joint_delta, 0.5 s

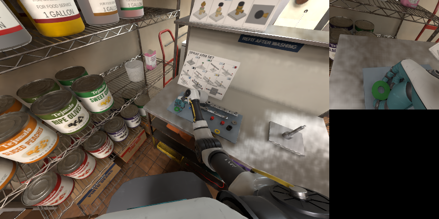R joints 34 6 71 33 -74 -12, 604 -178 904, -10 33 -94, 96 29 0, 26, tips 15 18 125, 15 74 126, 6 43 74, -10 40 66, -21 39 60. Torso joints 425. Base. Camera 72 -13 1525, 65 -8 -76, -13 -99 0

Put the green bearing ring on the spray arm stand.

R501501516498486509482t502529492i503472491m500500494r500500495l502500495 B500500500
